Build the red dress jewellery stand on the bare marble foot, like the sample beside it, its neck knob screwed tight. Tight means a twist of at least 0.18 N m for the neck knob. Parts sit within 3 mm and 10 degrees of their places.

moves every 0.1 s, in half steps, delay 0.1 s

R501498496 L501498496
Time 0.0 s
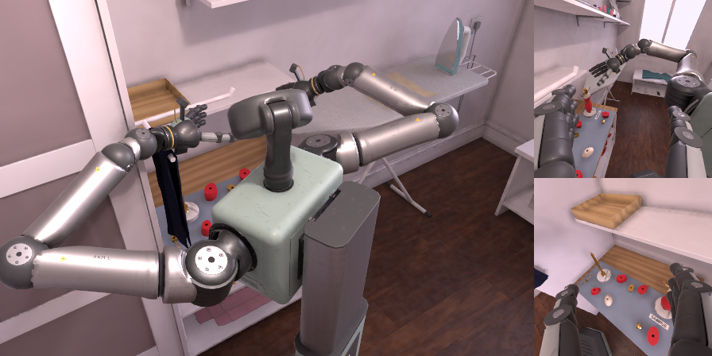C540 R505705594419553524533507594126t500425645i523574647m500574647r477574647e618678522 L467672509571523567569500427126t500576645i523426647m500426647r477426647e386671390

R501492496 L501492496
R501478498e499482502 L501480496e500482500
R501464498e499466502 L500466496e500466500
R500458496e499458502 L500458496e500460500
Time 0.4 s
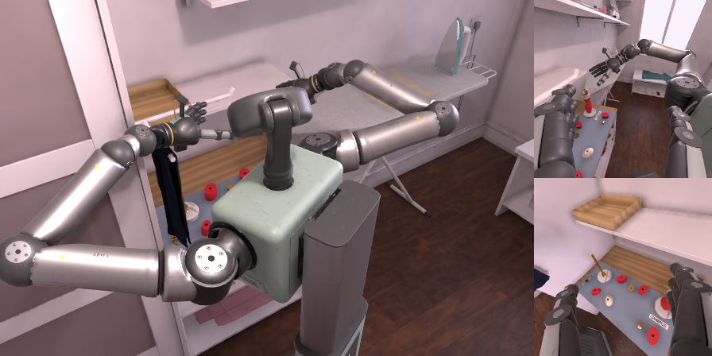C540 R505701594419553524533507594126t500425645i523574647m500574647r477574647e618677522 L467669509571523567569500427126t500576645i523426647m500426647r477426647e386669390

R500462496e500462500 L501464496e499464502
R501474496e500472500 L501476496e499474502
hold
hold
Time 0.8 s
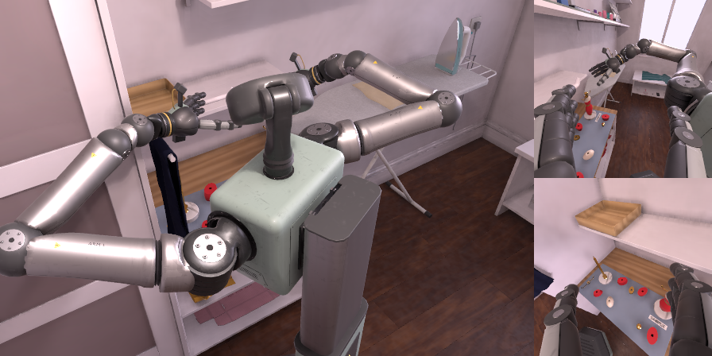C540 R505695594419553524533507594126t500425645i523574647m500574647r477574647e618669522 L467662509571523567569500427126t500576645i523426647m500426647r477426647e386661390

hold
hold
hold
B499498501
B494490504
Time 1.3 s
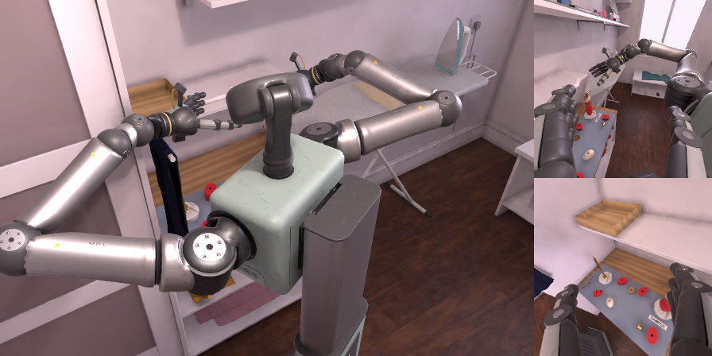C540 R505695594419553524533507594126t500425645i523574647m500574647r477574647e618669522 L467662509571523567569500427126t500576645i523426647m500426647r477426647e386661390

B486478509
B479466514
B474457517
B471451519
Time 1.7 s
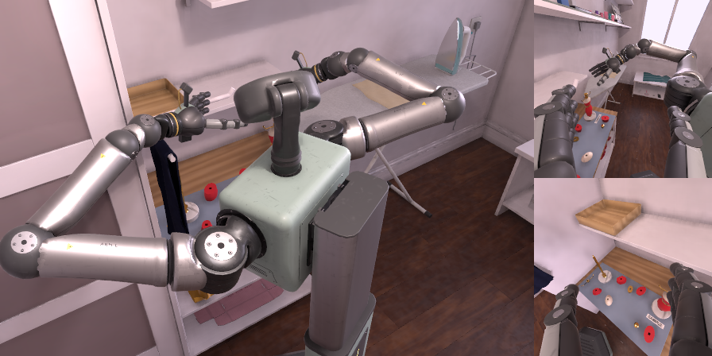C540 R509695597418553522530507595126t500425645i523574647m500574647r477574647e625669528 L472662511569522569571500429126t500576645i523426647m500426647r477426647e396661391

B470449520
B470449520
B472454519
B477462516
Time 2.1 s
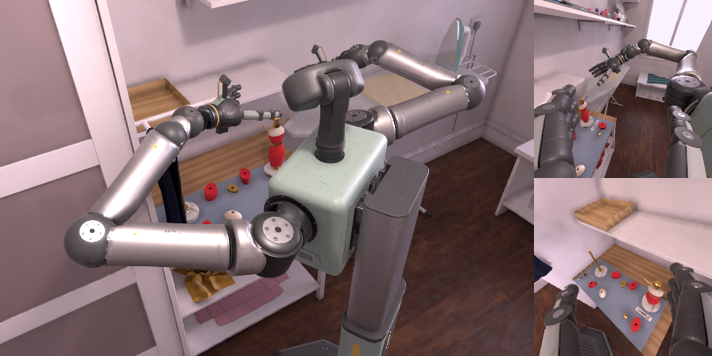C540 R525695609417553517524507597126t500425645i523574647m500574647r477574647e643669546 L493662521565523573575500434126t500576645i523426647m500426647r477426647e422661395

B483472511
B489482507
hold
hold
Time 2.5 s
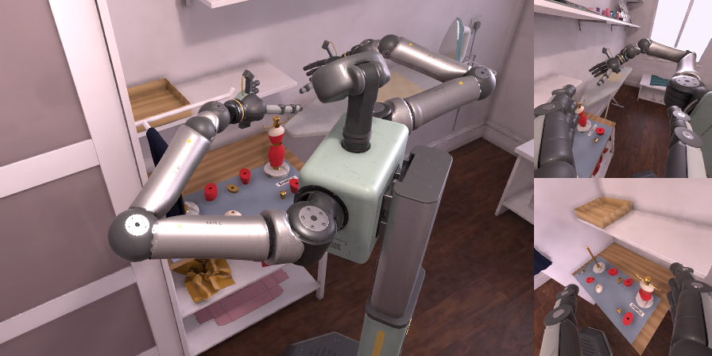C540 R533695616416553514521507598126t500425645i523574647m500574647r477574647e653668557 L505662526562523575577500436126t500576645i523426647m500426647r477426647e438661397

B500500500
Ri500503499r500503499
Ri500512495r500512495
Ri500518491r500518491
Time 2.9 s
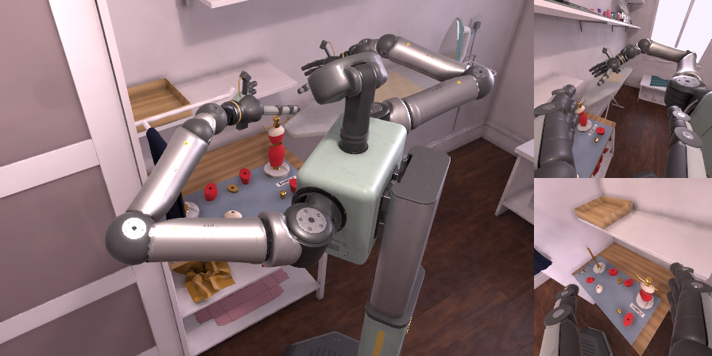C540 R531695615416553514521507598126t500425645i523574647m500574647r477574647e653669558 L503662525562522575577500437126t500576645i523426647m500426647r477426647e439661398

Ri500518490r500518490
Ri500518487r500518487
hold
hold
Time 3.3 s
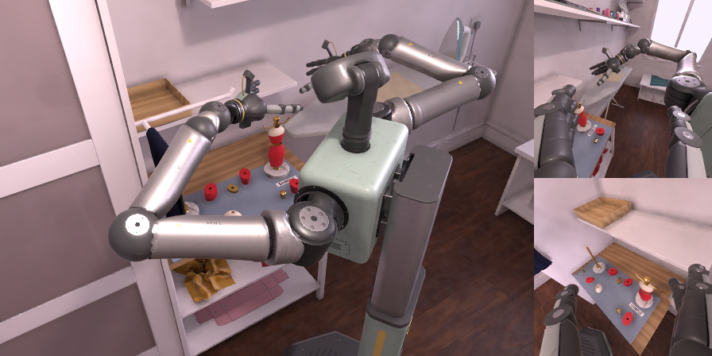C540 R533695616416553514521507598126t500424645i523595635m500574647r477595635e653669557 L504662526562523575577500436126t500576645i523426647m500426647r477426647e439661398

hold
R501526494t500501500 L519524499494502494500
R498556487497502501500t500504500i500503497m500496500r500503497 L534552500487504486500
R497576485482514499500t500507500m500493500 L538574500484506480500
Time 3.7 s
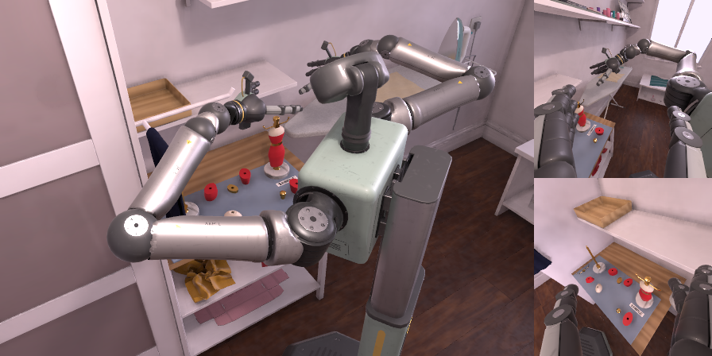C540 R532698615416553514521507598126t500425645i523600632m500574647r477600632e653669557 L506665526563523574577497436126t500576645i523426647m500426647r477426647e438662399

R498588483467526498500t500510500m500490500 L543588496478506477500
R496584482453538499500t500511500m500490500 L541598492478506474500e485552524
R497568485445546500500t500509500m500490500 L538600489479506472500e489558521
R499556486444550499500t500508499m500489499 L532600483477506472500
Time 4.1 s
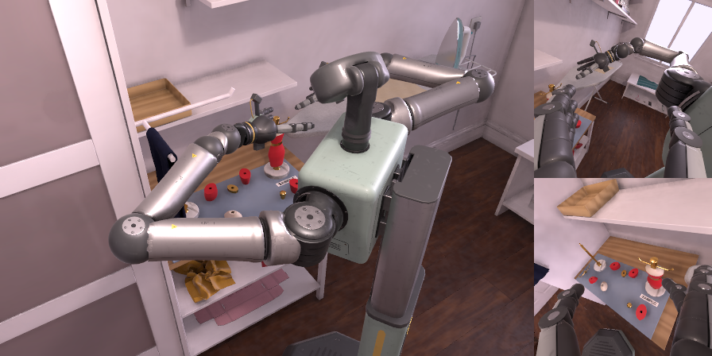C540 R531716612419556516538529588110t500435645i523599632m500563647r477599632e653671558 L514683526570523568572475435126t500576645i523426647m500426647r477426647e435672405

R498552487444552499500t500506499m500489499e492506523 L526600478477506472500
R498552487444552502500t500506500m500489500e489508524 L516598475477506472500
R499552490448554504500t500507500m500490500e487508525 L506596472478504470500
R499552490449556502500t500508500m500494500 L500596466478504470500
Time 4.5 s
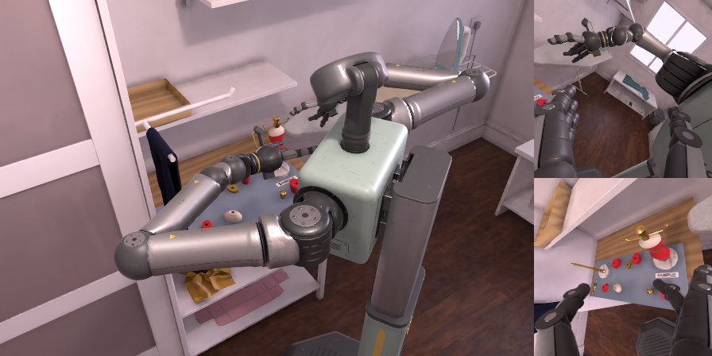C540 R531729610426564520564560548089t500443645i523599632m500550646r477599632e652673562 L520705522577518561560449439126t500576645i523426647m500426647r477426647e434687407

R499552490448558504500t500509500m500495500 L497596460478502470500
R499550490451558506500t500509500m500496500 L492594452479502471500
R498550487454558505500t500505500m500499500 L486592447479502471500
R498550487454560505500t500504500i500502498m500488499r500502498e476510540 L479590441480500469500
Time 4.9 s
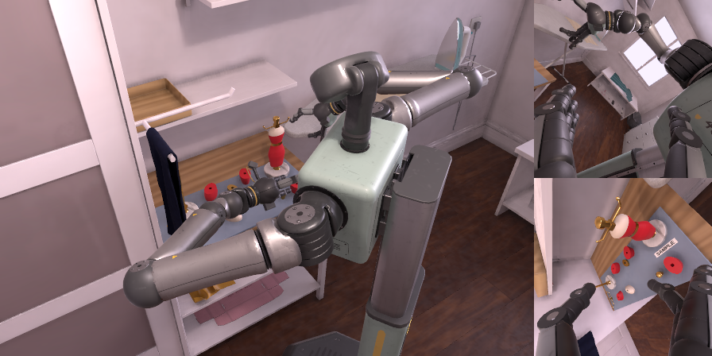C540 R530741609433570525571570491073t500451645i523599632m500543646r477599632e648673568 L519727514582509557544426448126t500576645i523426647m500426647r477426647e438702399

R497552489455562508500t500498499i500503497m500499500r500503497 L473590436480500469500
R496552491457562508500t500501499 L472584435482500470500
R497554489457564508500t500503500i500504496r500504496 L469584431482500470500e524524460
R498552492461564509500t500504500i500503498r500503498 L469578431484498471500e523520467
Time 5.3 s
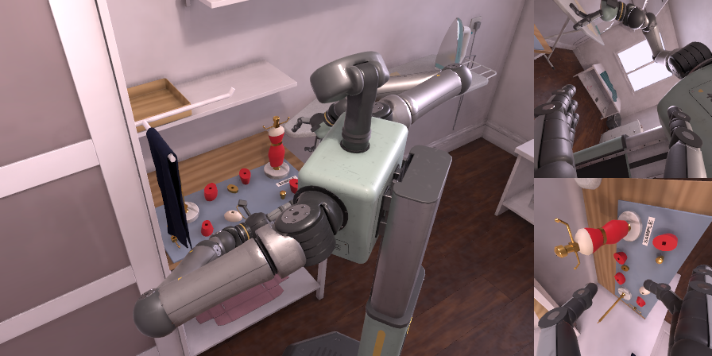C540 R530753607442576528550561438068t500453645i523598633m500539646r477598633e643675577 L513746500582497557524411461126t500576645i523426647m500426647r477426647e444711388

R499552493463564510500 L469576427486498472500
R498552495463566510500i500504496r500504496 L472574421486498472500
R498554495465568511500 L472574417486498472500
R499552493467568510500r500502498 L477570417487498473500
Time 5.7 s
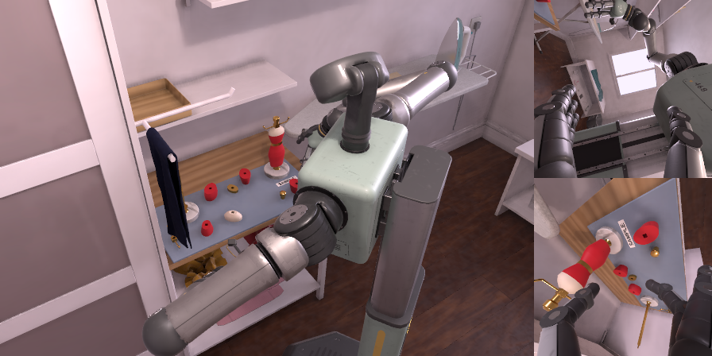C540 R529765606451581532506540408066t500456645i523601631m500541646r477601631e635678586 L506764484579486559504404472126t500576645i523426647m500426647r477426647e449715380

R499552493468568512500 L484570416488498471500
R498556495472570514500 L493568417488496471500
R498562492473570513500 L502564421489496474500
R498572492478560511500 L508550434493498480500
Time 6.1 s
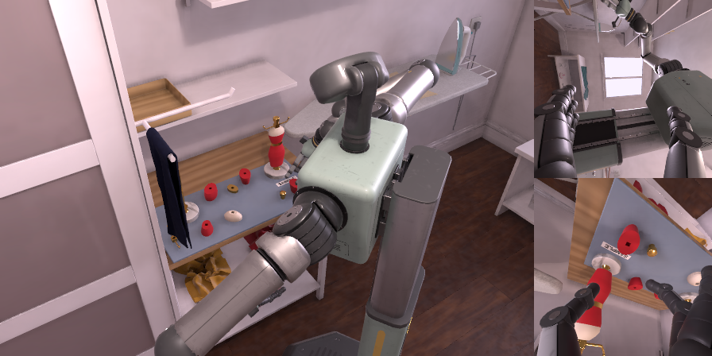C540 R528778605461585535455515412066t500457645i523602629m500541646r477603629e624681595 L502779466573475563483403482126t500576645i523426647m500426647r477426647e456721375

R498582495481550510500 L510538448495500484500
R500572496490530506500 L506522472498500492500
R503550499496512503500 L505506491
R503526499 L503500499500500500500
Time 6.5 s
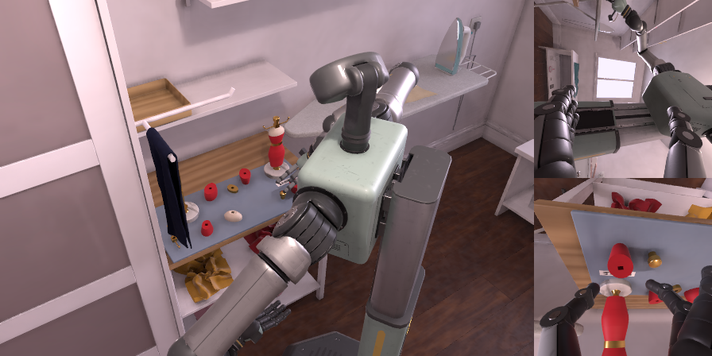C540 R528794604468587537426501433066t500457645i523603629m500541646r477603629e611687603 L503788455569470565472405486126t500576645i523426647m500426647r477426647e461727373

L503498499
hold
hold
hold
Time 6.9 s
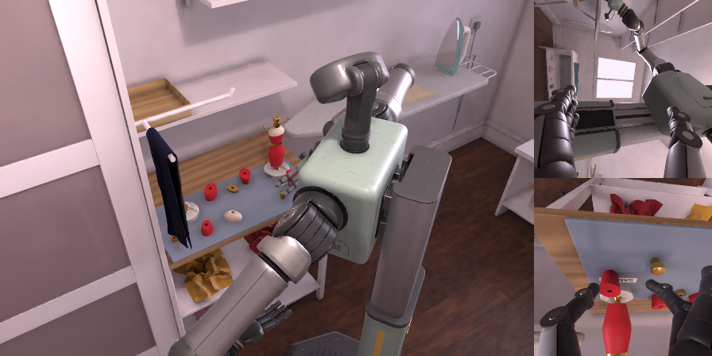C540 R528798604468587537425500434066t500457645i523603629m500541646r477603629e610688604 L503787455569469565472405486126t500576645i523426647m500426647r477426647e461727373

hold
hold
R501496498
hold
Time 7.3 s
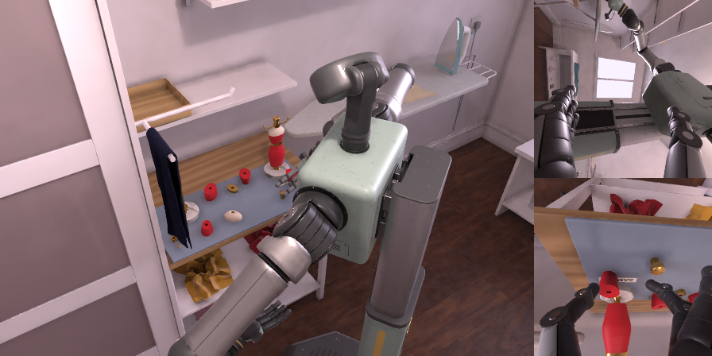C540 R528798604468587536425500434066t500457645i523603629m500541646r477603629e610688604 L503787455569470565472405486126t500576645i523426647m500426647r477426647e461727373

hold
hold
R496498516502504501500
R490498535504508502500
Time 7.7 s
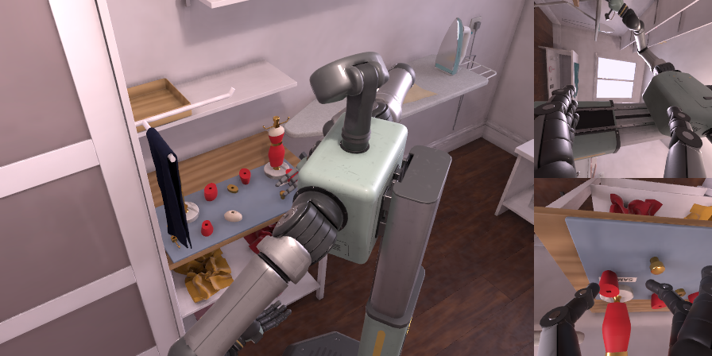C540 R528797604468587537425500434066t500457645i523603629m500541646r477603629e610688604 L503787455569470565472405486126t500576645i523426647m500426647r477426647e461727373

R489502546505512503500
R489506551506514506500
R487512550506516506500
R486520543507514504500
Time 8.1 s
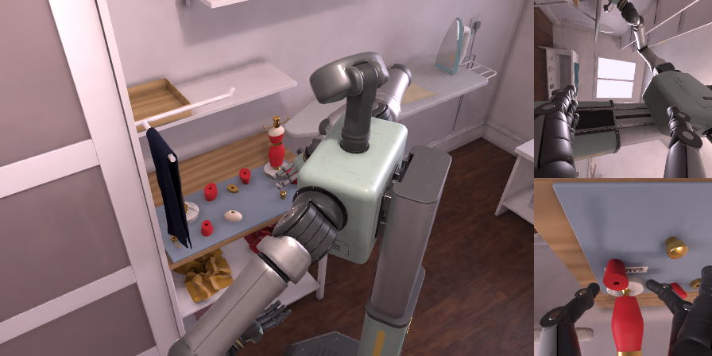C540 R525799615469585543419500442066t500457645i523603629m500541646r477603629e607689605 L503787455569470565472405486126t500576645i523426647m500426647r477426647e461727373

R488528535505508503500
R492532527
R496530516
R499522506e478506506
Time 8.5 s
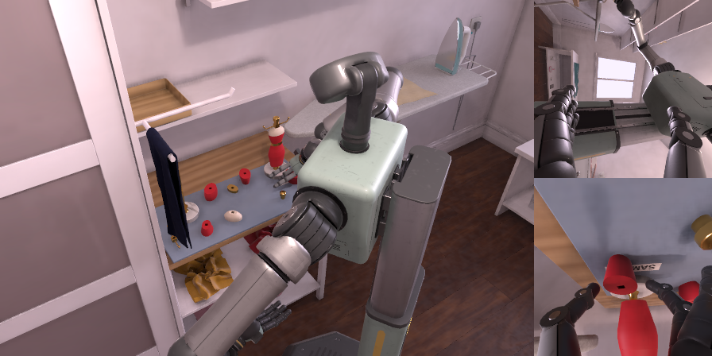C540 R522804622471583547416500446066t500457645i523603629m500541646r477603629e601692607 L503788455569470565472405486126t500576645i523426647m500426647r477426647e461727373

R500512500
hold
R504500497
hold
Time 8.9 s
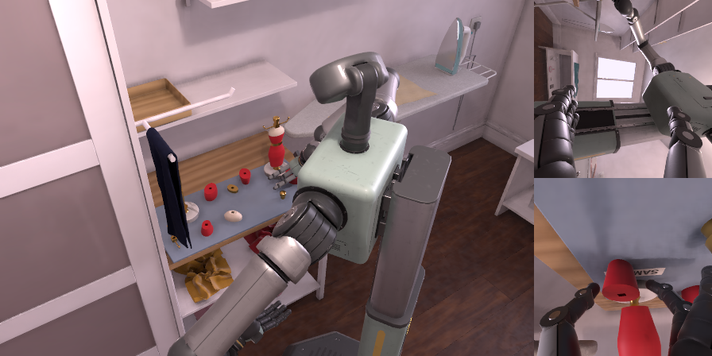C540 R522808623470583547416500446066t500457645i523603629m500541646r477603629e599693607 L503787455569470565472405486126t500576645i523426647m500426647r477426647e461727373

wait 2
Rt500503500m500496500
R502500496t500507500m500493500
Rt500510500m500490500
Rt500512500m500489500
Rt500512500m500489500
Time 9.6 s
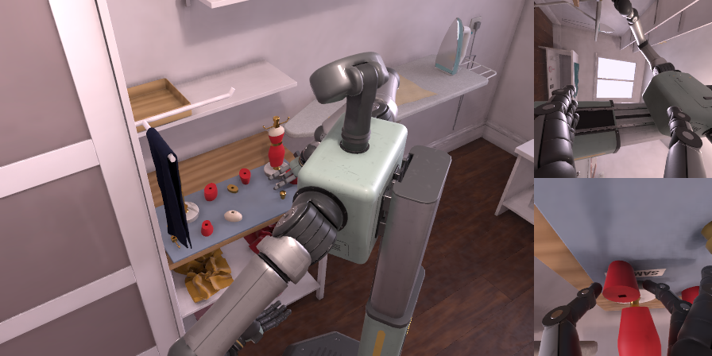C540 R522808623471583547416501446055t500462645i523603629m500535646r477603629e599693607 L503787455569470565472405486126t500576645i523426647m500426647r477426647e461727373

Rt500502500m500497500
Rt500505499i500497503m500491498r500497503
Rt500511497i500495504m500481494r500494505
Rt500515496i500494505m500476492r500494505
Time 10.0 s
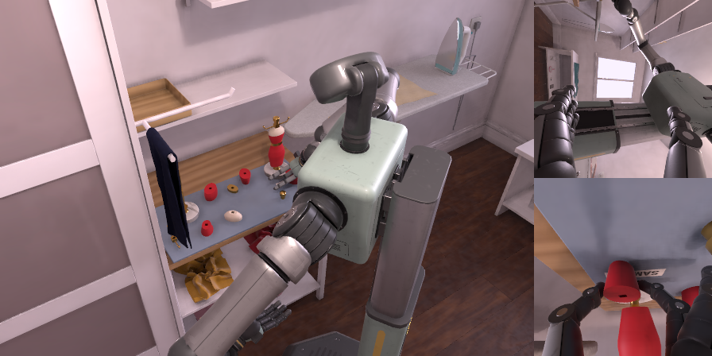C540 R522808623471583547416500446042t500468645i523602629m500528647r477602629e599693607 L503787455569470565472405486126t500576645i523426647m500426647r477426647e461727373

R501494498t500515496i500494505m500478493r500494505
R501482498t500518495i500494505m500476492r500494505
R501472498i500493505r500493505
R501478498i500493504r500493505
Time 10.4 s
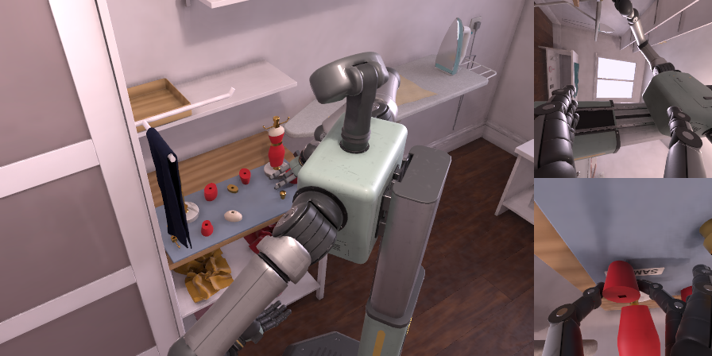C540 R522807623470583547416500446039t500469645i523595635m500526646r477595635e600692607 L503787455569470565472405486126t500576645i523426647m500426647r477426647e461727373

Ri500493504r500494504
Ri500493504r500494503
Ri500493504r500496502
R499494497i500493504r500497502
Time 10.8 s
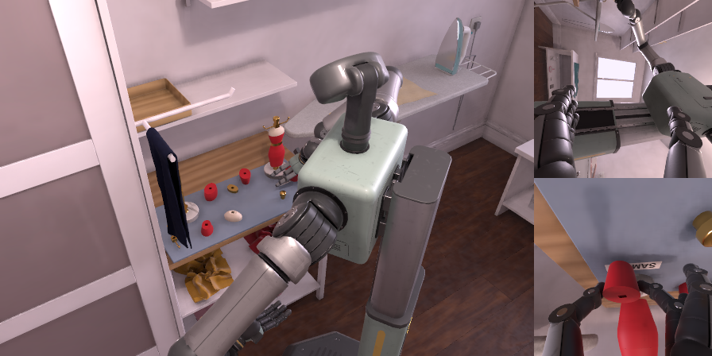C540 R522804623471583547416501446039t500469645i523587640m500527646r477587641e601692607 L503787455569470565472405486126t500576645i523426647m500426647r477426647e461727373

R492472493i500493503r500495502
R479446489
R460430478500494500500r500498501
R441424470500486500500r500497501
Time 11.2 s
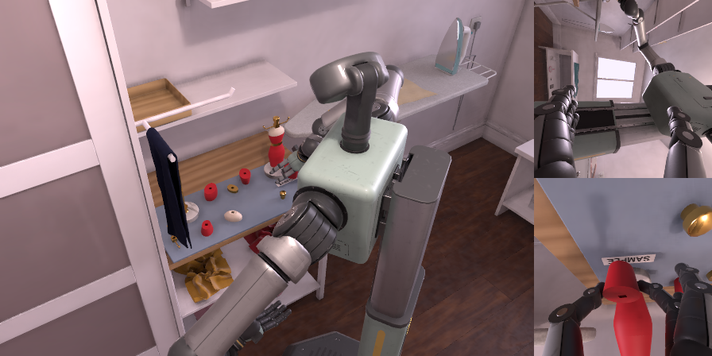C540 R520798622470583547416500446039t500469645i523578645m500527646r477581644e602690607 L503787455569470565472405486126t500576645i523426647m500426647r477426647e461727373

R430428465500474500500
R427432463500462500500
R426436465500454500500
R424436468502450501500
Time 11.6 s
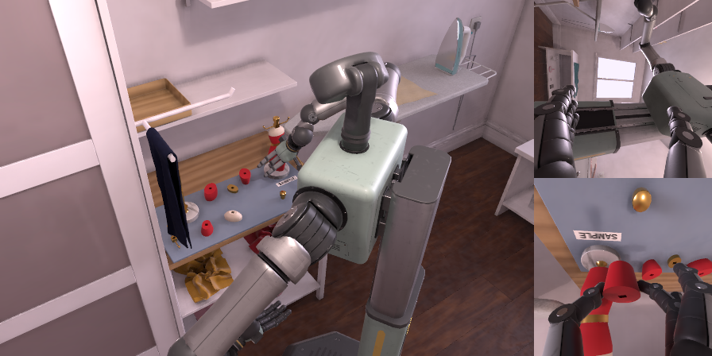C540 R507784616463583542425500434039t500469645i523577645m500527646r477578645e599689608 L503788455569469565472405486126t500576645i523426647m500426647r477426647e461727373

R425440466502448501500
R426444465500450500500
R422444463500450500500
R418442462500448500500
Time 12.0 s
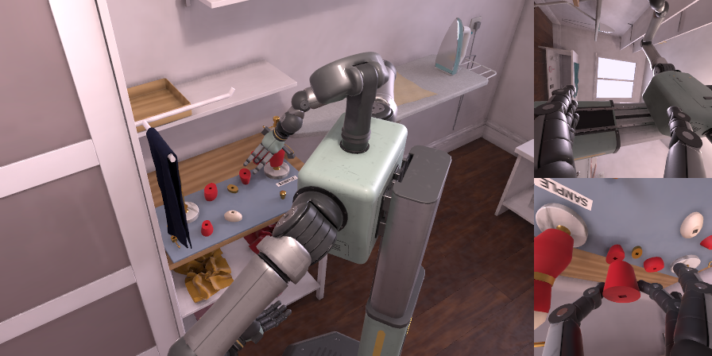C540 R488770607449583523459501409039t500469645i523577645m500527646r477578645e594687609 L503787455569470565472405486126t500576645i523426647m500426647r477426647e461727373

R417444464500448500500e439482512
R415446463500448500500
R415448463500448500500
R419454465500450500500
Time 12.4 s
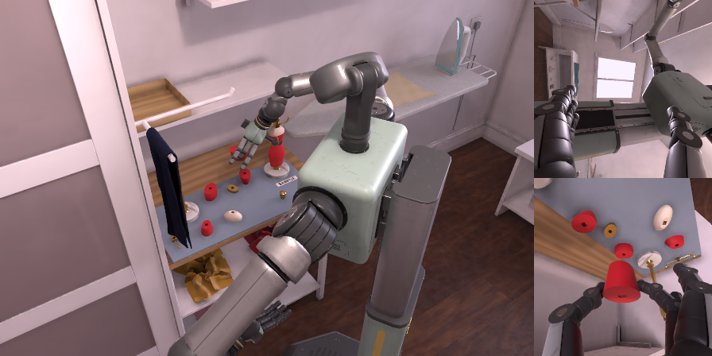C540 R469758599444583502498501400039t500469645i523577645m500527646r477578645e581684611 L503787455569470565472405486126t500576645i523426647m500426647r477426647e461727373

R418452467499450502500
R417452464499450502500
R413454462500452500500
R411458459500454500500
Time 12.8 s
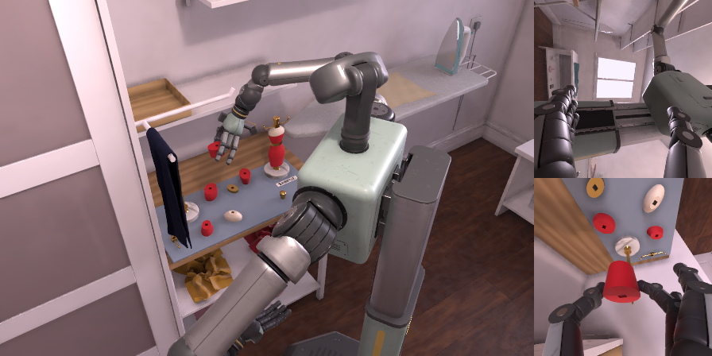C540 R450748591448583480537500407039t500469645i523577645m500527646r477578645e562680611 L503787455569469565472405486126t500576645i523426647m500426647r477426647e461727373

R408466455502462501500e382472461
R408478455502470501500e383472451
R414492458502482501500
R424504464500492500500
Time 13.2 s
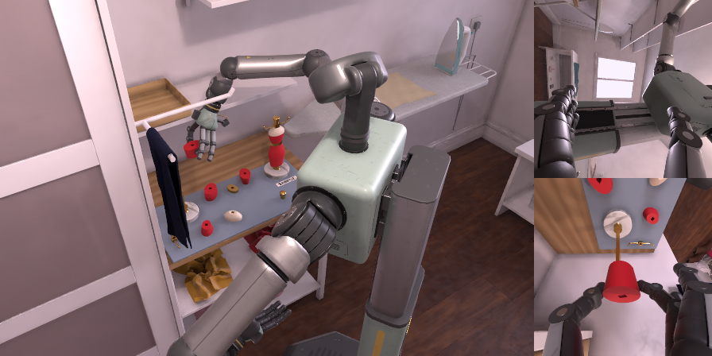C540 R430741582456583465563501422039t500469645i523577645m500527646r477578645e537674603 L503788455569469565472405486126t500576645i523426647m500426647r477426647e461726373

R446512473
R470514484
R489508492
hold
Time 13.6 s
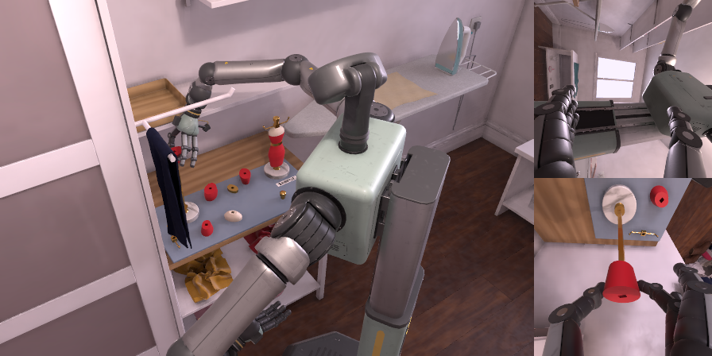C540 R416743575458583464566500425039t500469645i523577645m500527646r477578645e522675595 L503788455569469565472405486126t500576645i523426647m500426647r477426647e461726373

hold
hold
hold
hold
hold
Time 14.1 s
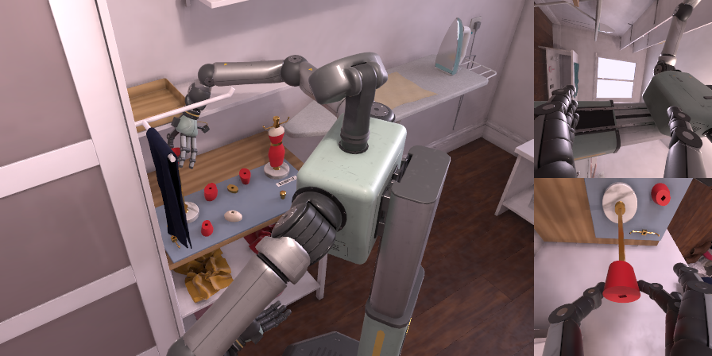C540 R416744575458583464566500424039t500469645i523577645m500527646r477578645e522675594 L503788455569469565472405486126t500576645i523426647m500426647r477426647e461726373

R504498500
hold
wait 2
R504500500500498500500
R506502501500496500500
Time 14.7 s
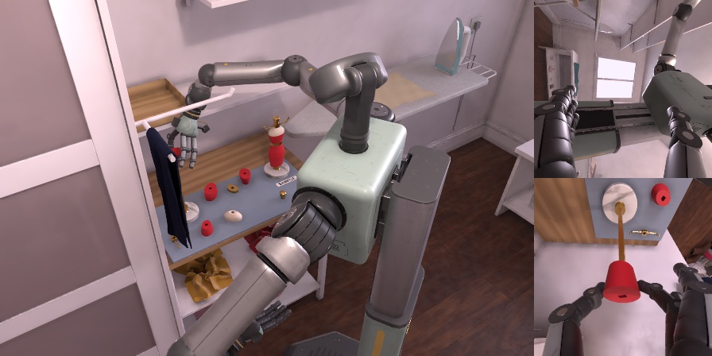C540 R416744575458583464566500425039t500469645i523577645m500527646r477578645e522675594 L503788455569469565472405486126t500576645i523426647m500426647r477426647e461726373

R504504500
R504504500
R503506499
R503508499
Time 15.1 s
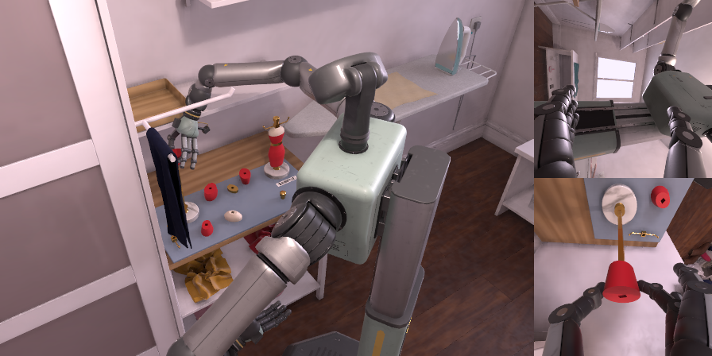C540 R417745575458583463567500426039t500469645i523577645m500527646r477578645e522675594 L503788455569469565472405486126t500576645i523426647m500426647r477426647e461726373

R503506499
R503502499
hold
hold
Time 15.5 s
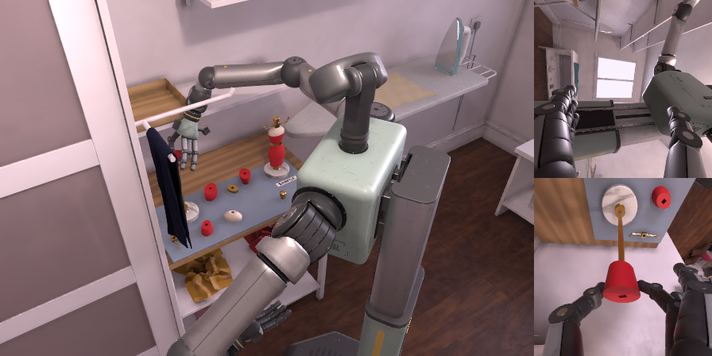C540 R416747575458583463567500426039t500469645i523577645m500527646r477578645e522676594 L503788455569469565472405486126t500576645i523426647m500426647r477426647e461726373

R504510497
R505526498
R504542500
R502550501
R500568500
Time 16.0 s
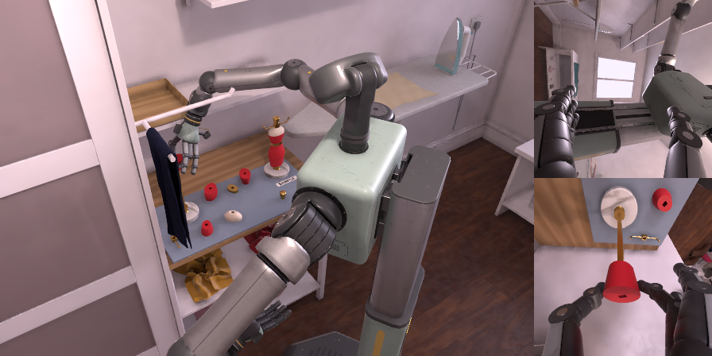C540 R417752575459583463567500426039t500469645i523577645m500527646r477578645e522679594 L503788455569469565472405486126t500576645i523426647m500426647r477426647e461726373

R500584500
R502594501
R503594499
R504596500
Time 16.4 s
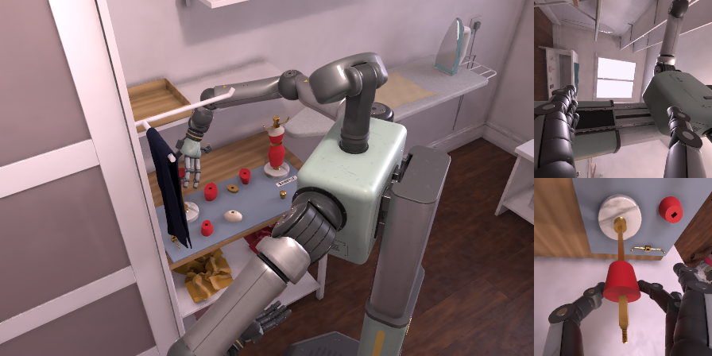C540 R416769575459583463567500426039t500470644i523577645m500527646r477578645e519689593 L503788455569469565472405486126t500576645i523426647m500426647r477426647e461726373

R506590501
R506580501
R504570500
R504554502
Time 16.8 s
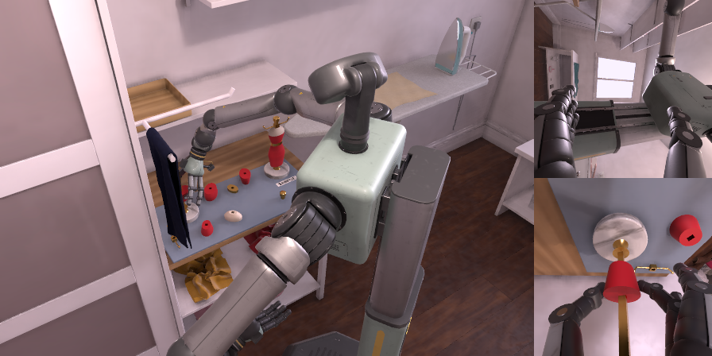C540 R417790575459583463567500426039t500470644i523577645m500527646r477578645e517700588 L503788455569469565472405486126t500576645i523426647m500426647r477426647e461726373

R504534502
R504516502
hold
R504502500
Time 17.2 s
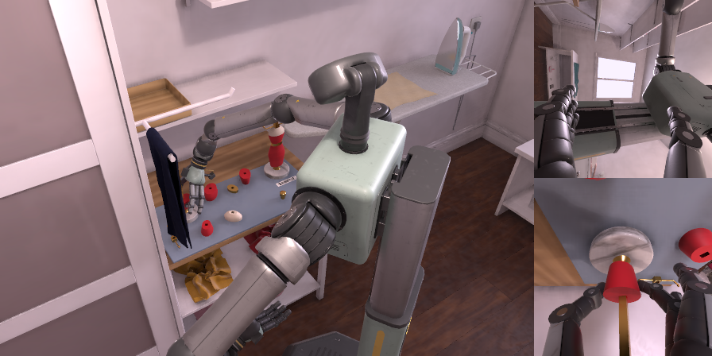C540 R417798575458583463567500426039t500470644i523577645m500527646r477578645e515705585 L503788455569469565472405486126t500576645i523426647m500426647r477426647e461726373

hold
Rt500512497m500481495
Rt500504499m500493499
R503500499t500499500m500500501
Rm500501500
Rt500499500
Rt500499500m500500499
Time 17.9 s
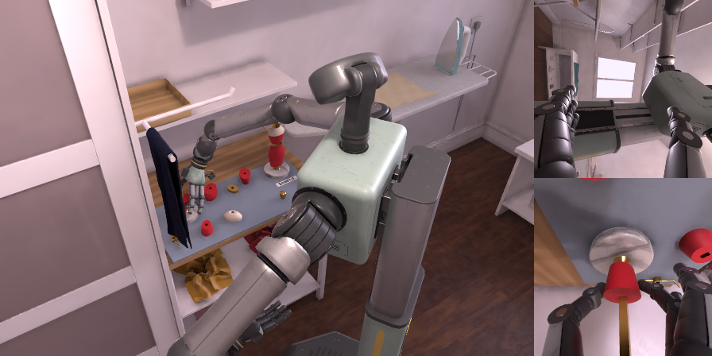C540 R417799575458583463567500426042t500468644i523577645m500529647r477578645e515705585 L503788455569469565472405486126t500576645i523426647m500426647r477426647e461727373

Rt500497500i500502499m500502499r500502499
Rt500492500i500509496m500508500r500509495
R506496501t500489500i500516491m500511500r500516491
R517496514t500488500i500514492m500512500r500516490
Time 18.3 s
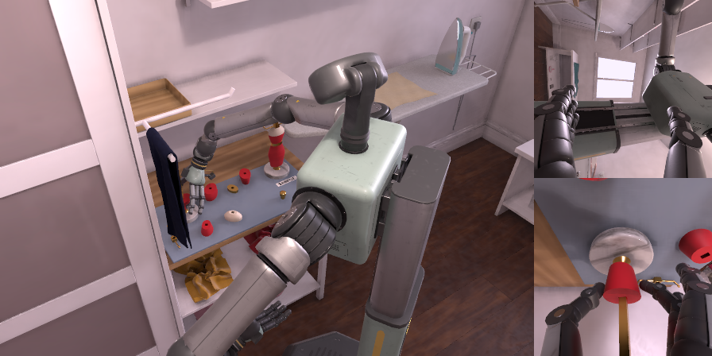C540 R417799575458583463567500426051t500464645i523583643m500533646r477583642e515705585 L503788455569469565472405486126t500576645i523426647m500426647r477426647e461726373

R530496532t500492500i500513492r500511493
R548492551499500497500i500509493r500508494
R561490560499498497500i500508494r500506496
R563492559503492495500r500505496
